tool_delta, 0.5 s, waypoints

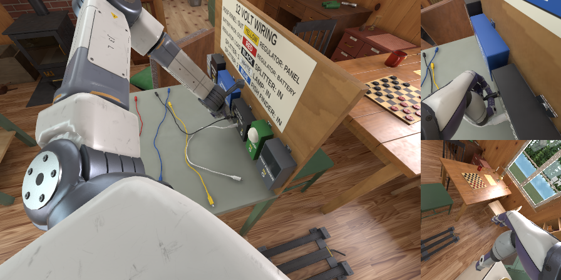R 615 57 -140, 0 100 0, 69 0 72, 96, tips 15 -12 123, 21 106 124, 4 106 125, -13 107 122, -28 104 102. L 82 541 535, 47 88 -7, 28 -22 -93, 1, tips 17 -35 106, 18 -56 108, 7 -45 62, -10 -43 55, -22 -42 50. Base. Head 44 52. Camera 616, 0 79 61, 100 0 0

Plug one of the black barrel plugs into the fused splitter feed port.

R500499500500500500500 L500500500500501499499t500497499i501502499m500501501r499500499l500500500 B500500500 E498500
